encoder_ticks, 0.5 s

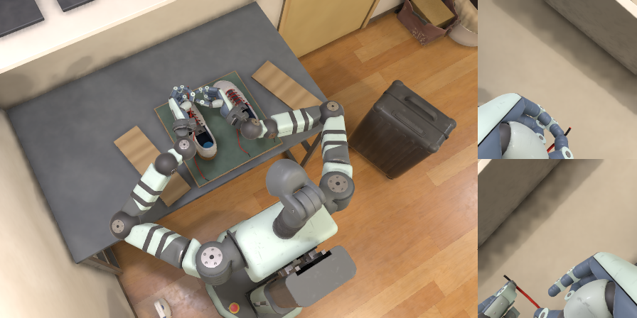R joints 77 40 92 122 -29 54 -25, 558 -3 1082, 50 86 14, 87 -50 0, 9, tips 12 24 105, 13 55 105, 6 37 62, -8 33 55. L joints 75 40 122 119 26 51 1, 575 18 1121, 48 -88 -2, -88 -48 0, 0, tips 15 -36 91, 15 -46 92, 5 -38 53, -8 -36 47. Torso joints 639. Base. Camera -30 280 2260, 27 -23 -94, -51 -86 6
2930,2505,3094,3438,1719,2667,1761,9,12,24,105,13,55,105,6,37,62,-8,33,55,2898,2503,3438,3404,2348,2632,2056,0,15,-36,91,15,-46,92,5,-38,53,-8,-36,47,639,0,0,2048

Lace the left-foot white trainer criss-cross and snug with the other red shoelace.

2931,2503,3094,3434,1723,2666,1764,9,13,23,104,12,55,106,5,37,62,-8,34,55,2903,2509,3423,3406,2333,2631,2054,0,16,-45,86,17,-39,88,5,-38,53,-8,-36,47,639,0,0,2048
